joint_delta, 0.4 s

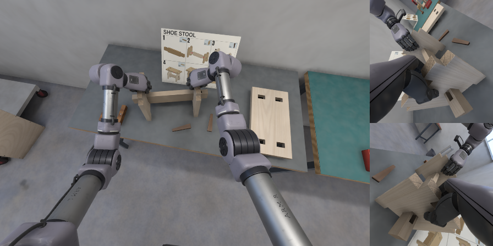R joints 55 -15 40 32 -80 -101, 671 2 176, 33 11 -94, -24 97 3, 18, tips 16 29 124, 22 62 126, 5 62 125, -12 62 121, -31 61 109. L joints 33 11 82 43 -91 -82, 617 266 174, 32 8 -95, -16 99 3, 18, tips 14 -27 125, 22 -61 126, 5 -60 125, -12 -59 122, -31 -59 109. Torso joints 524. Base. Camera 215 6 831, 36 4 -93, 11 -99 0

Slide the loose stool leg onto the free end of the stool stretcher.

R503501488505511498499t500499500i500501500m500501500r500501500l500501500 L500499495499505497499t500501500i500499500m500499500r500499500l500499500 B500500500
